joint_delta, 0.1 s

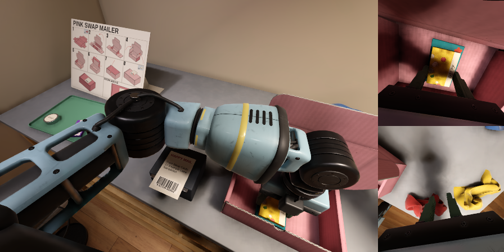R joints 135 80 -92 112 94 -97 -7, 442 -442 162, 7 -2 -100, 63 -78 6, 28. L joints 114 -12 -93 82 84 -87 82, 401 -151 26, 0 0 -100, -21 -98 0, 59. Torso joints 358. Base. Head 14 46. Camera 209 20 460, 67 17 -72, 24 -97 0

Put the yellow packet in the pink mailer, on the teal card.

L500500500500500500500513 B500500500
